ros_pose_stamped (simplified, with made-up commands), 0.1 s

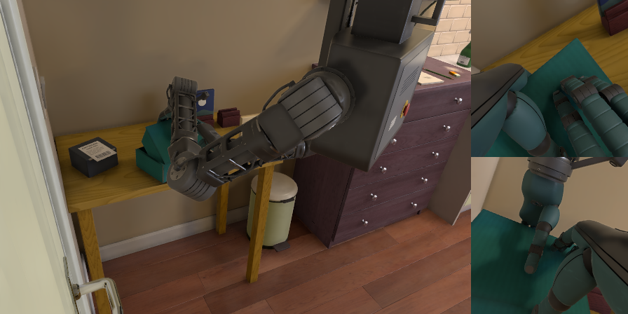R 533 47 107, 79 5 -62, 60 -33 73, 96, tips 14 -11 123, 21 105 124, 7 114 123, -12 108 121. L 579 66 114, -14 4 -99, -96 23 14, 94, tips 15 8 124, 20 -97 126, 4 -103 125, -13 -102 122. Base. Camera -207 881 752, 46 -71 -53, -81 -58 7
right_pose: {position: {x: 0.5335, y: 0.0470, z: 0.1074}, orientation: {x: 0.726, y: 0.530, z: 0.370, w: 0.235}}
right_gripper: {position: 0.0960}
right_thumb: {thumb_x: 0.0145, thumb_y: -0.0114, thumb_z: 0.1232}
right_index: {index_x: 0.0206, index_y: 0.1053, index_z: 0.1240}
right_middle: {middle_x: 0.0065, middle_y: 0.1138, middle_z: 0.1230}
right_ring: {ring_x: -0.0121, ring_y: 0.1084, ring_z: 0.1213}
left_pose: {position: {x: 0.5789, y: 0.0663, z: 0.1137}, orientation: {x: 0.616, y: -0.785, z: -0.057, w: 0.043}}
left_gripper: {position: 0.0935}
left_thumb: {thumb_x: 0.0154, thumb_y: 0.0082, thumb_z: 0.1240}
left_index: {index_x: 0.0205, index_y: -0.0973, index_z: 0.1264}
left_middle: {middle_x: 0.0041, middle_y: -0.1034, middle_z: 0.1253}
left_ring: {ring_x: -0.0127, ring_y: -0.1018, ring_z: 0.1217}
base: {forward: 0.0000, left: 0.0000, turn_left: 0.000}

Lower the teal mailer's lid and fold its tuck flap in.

right_pose: {position: {x: 0.5417, y: 0.0422, z: 0.0970}, orientation: {x: 0.757, y: 0.530, z: 0.341, w: 0.172}}
right_gripper: {position: 0.0910}
right_thumb: {thumb_x: 0.0163, thumb_y: -0.0077, thumb_z: 0.1247}
right_index: {index_x: 0.0205, index_y: 0.1054, index_z: 0.1240}
right_middle: {middle_x: 0.0025, middle_y: 0.1023, middle_z: 0.1265}
right_ring: {ring_x: -0.0123, ring_y: 0.1065, ring_z: 0.1217}
left_pose: {position: {x: 0.5791, y: 0.0628, z: 0.1121}, orientation: {x: 0.614, y: -0.783, z: -0.083, w: 0.064}}
left_gripper: {position: 0.0911}
left_thumb: {thumb_x: 0.0154, thumb_y: 0.0048, thumb_z: 0.1250}
left_index: {index_x: 0.0205, index_y: -0.0971, index_z: 0.1268}
left_middle: {middle_x: 0.0041, middle_y: -0.1024, middle_z: 0.1253}
left_ring: {ring_x: -0.0127, ring_y: -0.0976, ring_z: 0.1217}
